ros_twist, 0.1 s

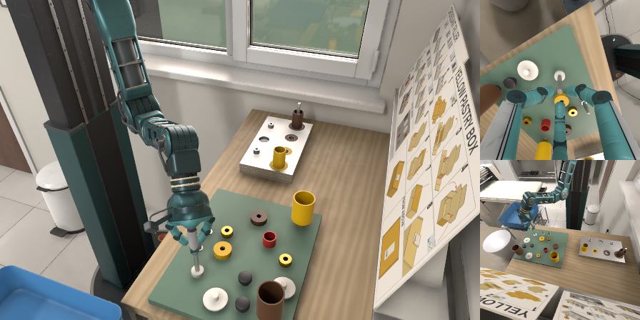R 448 -267 139, 0 0 -100, -62 79 1, 24, tips 0 -21 153, 17 10 152, -18 10 152. Base. Camera 793 -720 810, -35 71 -61, 90 44 -1

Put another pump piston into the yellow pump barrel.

twist: {linear: {x: -0.004, y: -0.006, z: 0.001}, angular: {x: 0.00, y: 0.00, z: 0.00}}
gripper: {position: 0.024}
thumb: {thumb_x: 0.000, thumb_y: 0.000, thumb_z: 0.000}
index: {index_x: 0.000, index_y: 0.000, index_z: 0.000}
middle: {middle_x: 0.000, middle_y: 0.000, middle_z: 0.000}
cmd_vel: {linear: {x: 0.000, y: 0.000}, angular: {z: 0.00}}
